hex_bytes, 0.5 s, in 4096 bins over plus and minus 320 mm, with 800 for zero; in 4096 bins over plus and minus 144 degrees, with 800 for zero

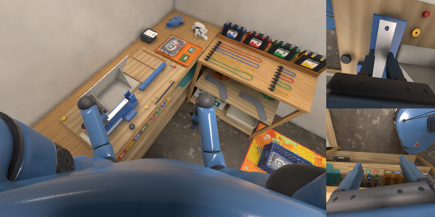R 188 754 314, 0 100 0, -36 0 -93, 86. L -359 785 321, 0 100 0, -81 0 58, 29. Base. Camera 1711, 0 89 46, 100 0 0

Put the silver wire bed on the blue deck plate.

80080080080080080016680382A8218028057F9FFF800800800
